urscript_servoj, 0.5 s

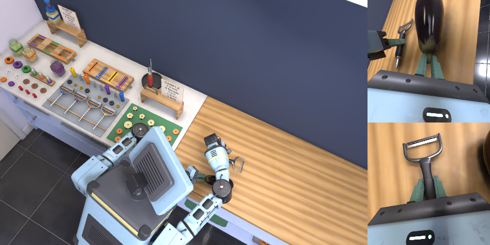R joints 124 13 -106 64 73 -96 -58, 658 -199 20, 17 -51 -84, -95 -32 0, 25. L joints 113 5 -99 111 -156 66 28, 472 -161 33, 62 -55 -56, -73 -16 -66, 12. Torso joints 362. Base. Camera -57 -323 1612, 41 26 -87, 61 -79 5
servoj([2.1728, 0.2335, -1.8421, 1.1147, 1.2656, -1.6779, -1.0202]) # right
rq_move(196) # right
servoj([1.9716, 0.0952, -1.7204, 1.9409, -2.7167, 1.1556, 0.4922]) # left
rq_move(227) # left
set_torso([0.362])
set_base([0.000, 0.000, 0.0000])

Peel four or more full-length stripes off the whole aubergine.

servoj([2.2265, 0.2588, -1.8175, 1.1356, 1.3192, -1.7094, -0.8716]) # right
rq_move(255) # right
servoj([1.9737, 0.0935, -1.7204, 1.9412, -2.7159, 1.1589, 0.4912]) # left
rq_move(237) # left
set_base([0.000, 0.000, 0.0003])
